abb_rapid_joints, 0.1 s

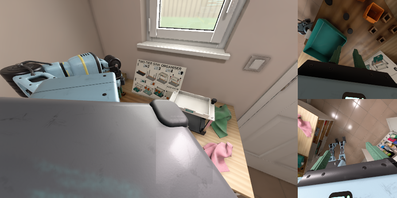R joints 150 58 -88 112 -55 113 -118, 350 -289 458, 1 1 -100, 0 -100 -1, 110. L joints 108 139 -94 118 -91 85 -38, 86 632 167, 1 0 -100, 28 96 0, 36. Torso joints 459. Base. Head 72 42. Camera 106 79 583, 23 71 -67, 95 -31 0
T_ROB_R: MoveAbsJ [149.6,58.4,-87.9,112.2,-55.0,113.3,-118.3], vmax, fine, tool0;
T_ROB_R: g_MoveTo 110.0;
T_ROB_L: MoveAbsJ [107.9,139.4,-93.8,117.5,-90.7,84.6,-38.4], vmax, fine, tool0;
T_ROB_L: g_MoveTo 36.5;
Set_torso [459.5];
Set_base [0.0,0.0,0.0];
Set_head [71.9,41.8];

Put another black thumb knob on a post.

T_ROB_R: MoveAbsJ [149.9,58.3,-87.8,112.0,-54.9,113.5,-118.2], vmax, fine, tool0;
T_ROB_L: MoveAbsJ [108.9,142.2,-98.0,114.2,-92.4,81.5,-36.0], vmax, fine, tool0;
Set_torso [458.3];
Set_base [0.2,0.0,0.0];
